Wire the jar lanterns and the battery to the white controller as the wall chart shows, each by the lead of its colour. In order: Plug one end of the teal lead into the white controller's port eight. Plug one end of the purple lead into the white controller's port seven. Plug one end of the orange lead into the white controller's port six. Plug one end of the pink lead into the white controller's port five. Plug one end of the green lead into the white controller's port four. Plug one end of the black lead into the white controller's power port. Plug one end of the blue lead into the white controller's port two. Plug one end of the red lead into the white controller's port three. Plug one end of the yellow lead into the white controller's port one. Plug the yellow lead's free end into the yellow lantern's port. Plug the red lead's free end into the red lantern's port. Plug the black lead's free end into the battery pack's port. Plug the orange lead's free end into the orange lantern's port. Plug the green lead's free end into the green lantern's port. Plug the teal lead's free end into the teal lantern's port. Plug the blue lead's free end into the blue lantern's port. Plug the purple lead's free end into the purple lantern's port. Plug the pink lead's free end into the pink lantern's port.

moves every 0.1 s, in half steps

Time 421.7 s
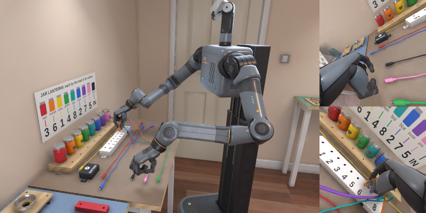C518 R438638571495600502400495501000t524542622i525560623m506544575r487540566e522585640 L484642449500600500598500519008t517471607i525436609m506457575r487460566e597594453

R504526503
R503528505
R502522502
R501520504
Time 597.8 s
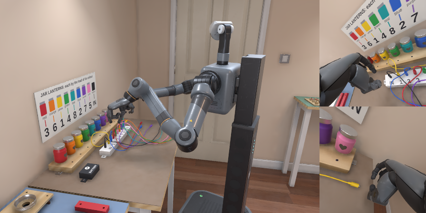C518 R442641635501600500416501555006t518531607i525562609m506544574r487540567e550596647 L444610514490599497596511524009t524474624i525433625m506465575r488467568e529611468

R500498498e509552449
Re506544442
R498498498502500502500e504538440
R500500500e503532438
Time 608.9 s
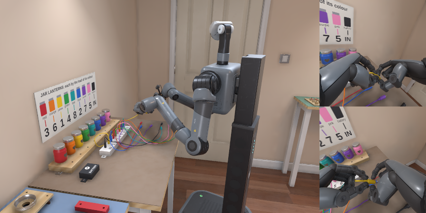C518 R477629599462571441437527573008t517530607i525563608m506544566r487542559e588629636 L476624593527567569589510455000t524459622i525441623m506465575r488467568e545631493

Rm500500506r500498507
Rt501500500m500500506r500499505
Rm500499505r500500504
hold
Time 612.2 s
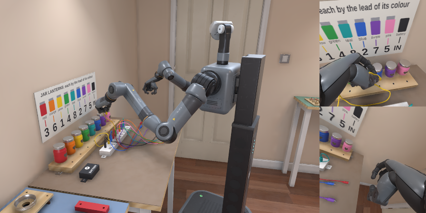C518 R483604628500600500416500555008t517529607i525563609m506544575r487540566e567603660 L419614563504587550600495501000t524459622i525441623m506465575r488467568e508615494

L485502447478470497500
L483502447478470497500
L484504445478472495500
L484506445478472495500
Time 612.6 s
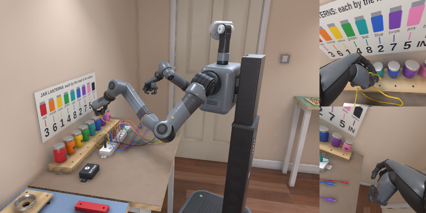C518 R483604628500600500416500555008t517529607i525563609m506544575r487540566e567603660 L416615550497593536597494523000t524459622i525441623m506465575r488467568e506613492

L486506445478470497500
L485508447478470497500
L484510445478470495500
L483514447478472495500
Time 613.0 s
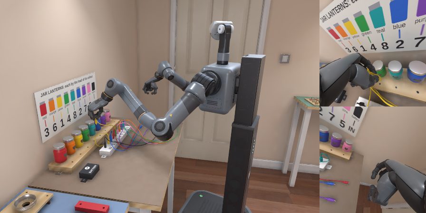C518 R483604628500600500416500555008t517529607i525563609m506544575r487540566e567603660 L412617538494598519589496545000t524459622i525441623m506465575r488467568e503610492

L485514447478472495500
L487518450480472497500
L486520454480472497500
L487522462482476495500
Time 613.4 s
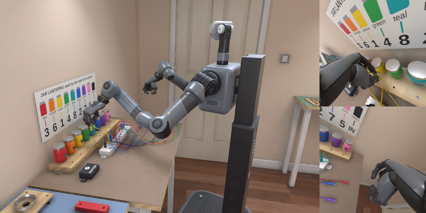C518 R483604628500600500416500555008t517529607i525563609m506544575r487540566e567603660 L409621526495600503578502563000t524459622i525441623m506465575r488467568e500607493

L490520468486482498500
L492528471492490499500
L492540469
R500498500 L495538475
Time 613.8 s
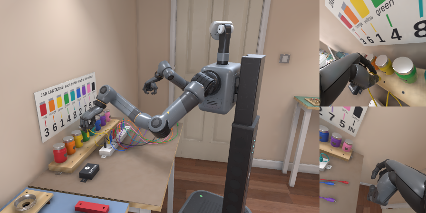C518 R483604628500600500416500555008t517529607i525563609m506544575r487540566e567603660 L407628519497600496572505569000t524459622i525441623m506465575r488467568e501607492

L498530488
L498516498
L500506500
hold
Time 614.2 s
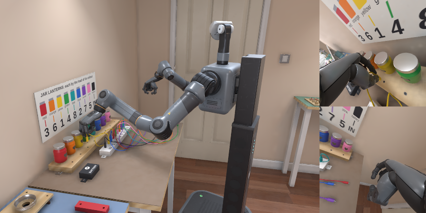C518 R483604628500600500416500555008t517529607i525563609m506544575r487540566e567603660 L407632518496600496572505569000t524459622i525441623m506465575r488467568e502608492

hold
L500500500
hold
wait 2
L503510505501500504500
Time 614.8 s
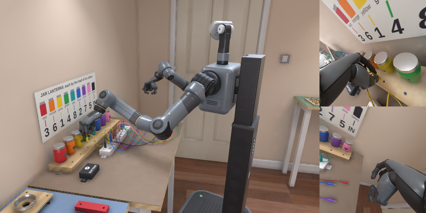C518 R483604628500600500416500555008t517529607i525563609m506544575r487540566e567603660 L407632518496600496572505569000t524459622i525441623m506465575r488467568e502608492

L505518507501500508500
L505520505501500508500
L502514500501500508500
L500508500
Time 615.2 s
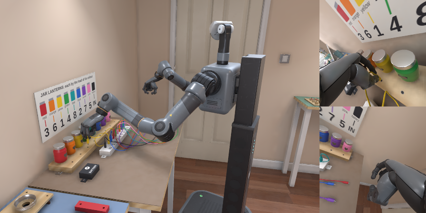C518 R483604628500600500416500555008t517529607i525563609m506544575r487540566e567603660 L407636518490600497572509569000t524459622i525441623m506465575r488467568e505611491

L500504500
L500500500
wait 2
L500500498
L500502498
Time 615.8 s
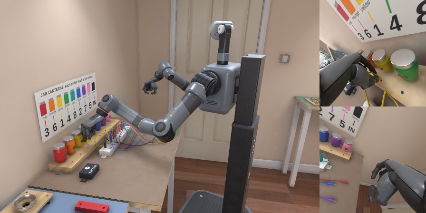C518 R483604628500600500416500555008t517529607i525563609m506544575r487540566e567603660 L407636518490599497572509569000t524459622i525441623m506465575r488467568e505611490

L498504498e499496494
L498504498
L500504498
L500504498
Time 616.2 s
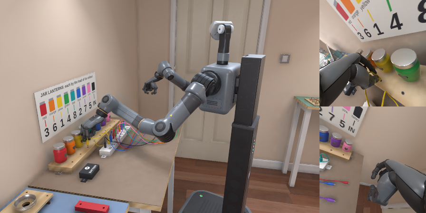C518 R483604628500600500416500555008t517529607i525563609m506544575r487540566e567603660 L407637518490599497572509569000t524459622i525441623m506465575r488467568e505611490

hold
L500502498
L500504498
L500504498
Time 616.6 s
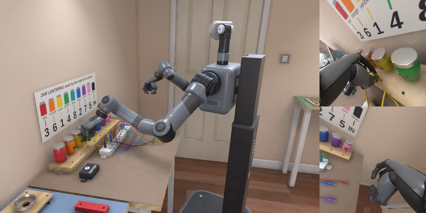C518 R483604628500600500416500555008t517529607i525563609m506544575r487540566e567603660 L407638517490599497572509569000t524459622i525441623m506465575r488467568e505611489

L500504498
L498504498
L498504498
L500504498
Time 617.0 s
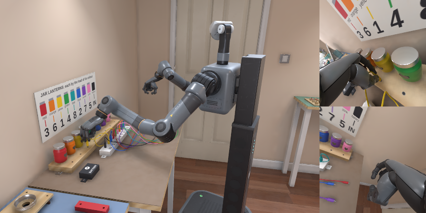C518 R483604628500600500416500555008t517529607i525563609m506544575r487540566e567603660 L407639517490599497572509569000t524459622i525440623m506465575r488467568e506611489

L500504498
L500500500
hold
hold
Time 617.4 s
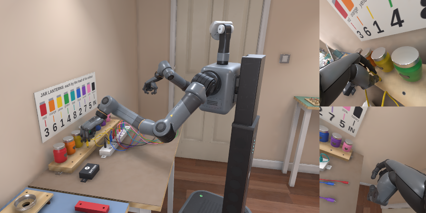C518 R483604628500600500416500555008t517529607i525563609m506544575r487540566e567603660 L407639517490599497572509569000t524459622i525440623m506465575r488467568e506611489

hold
hold
hold
L502504500
L504508503
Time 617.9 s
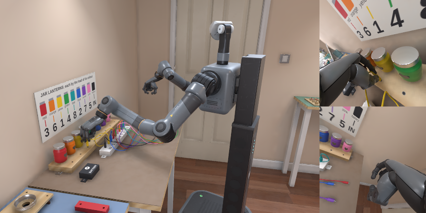C518 R483604628500600500416500555008t517529607i525563609m506544575r487540566e567603660 L407639517490599497572509569000t524459622i525440623m506465575r488467568e506611489

L504512503
L502512500
L500512498
hold
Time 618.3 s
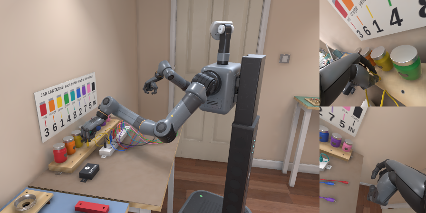C518 R483604628500600500416500555008t517529607i525563609m506544575r487540566e567603660 L407639517489599497572510569000t524459622i525440623m506465575r488467568e506611489

hold
hold
L502510498
L502512498
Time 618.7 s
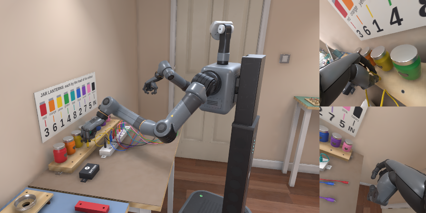C518 R483604628500600500416500555008t517529607i525563609m506544575r487540566e567603660 L407640517489599497572510569000t524459622i525440623m506465575r488467568e506612489

L500518498
L500522498500498498500
L500526498t501493498
L500528498t502494498
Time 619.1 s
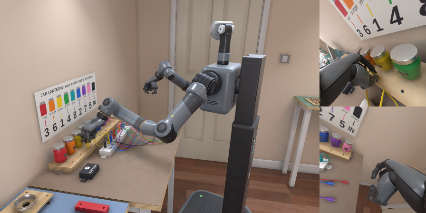C518 R483603628500600500416500555008t517529607i525563609m506544575r487540566e567603660 L408641517489599497571510570000t524458622i525440623m506465575r488467568e507612489

hold
L500518498
L500508498
L500498498
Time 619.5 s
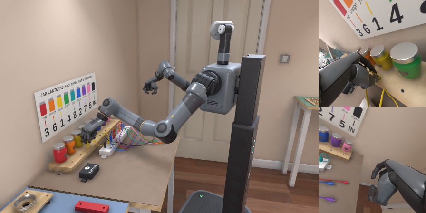C518 R483604628500600500416500555008t517529607i525563609m506544575r487540566e567603660 L408641517489599497571510570000t525458622i525439623m506465575r488467568e507612489

L500496498
hold
hold
hold
Lt498510502i500497500
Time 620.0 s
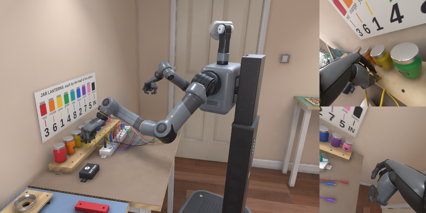C518 R483604628500600500416500555008t517529607i525563609m506544575r487540566e567603660 L408641517490599497571509570000t525458622i525439623m506465575r488467568e507612489

Lt500507501
Lt501507501
Lt501507501i500497500
Lt500508501i501496501
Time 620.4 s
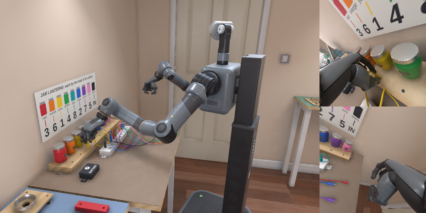C518 R483604628500600500416500555008t517529607i525563609m506544575r487540566e567603660 L408641517490599497571509570000t525466623i525436623m506465575r488467568e507612489

Lt499508501
Lt499506500i500499501
Lt499503500i500500501
hold
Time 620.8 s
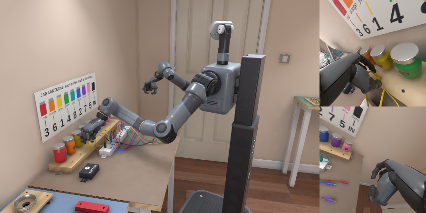C518 R483604628500600500416500555008t517529607i525563609m506544575r487540566e567603660 L408641517490599497571509570009t524474624i525433624m506465575r488467568e507612489

hold
L500486500
L500472500
L500456500
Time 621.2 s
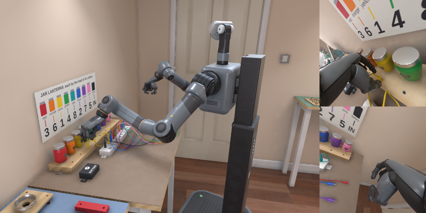C518 R483604628500600500416500555008t517529607i525563609m506544575r487540566e567603660 L407637517490599497571509570009t524475624i525434625m506465575r488467568e506611489

L502446500
L500440500
L500442500
L500450500e486482496
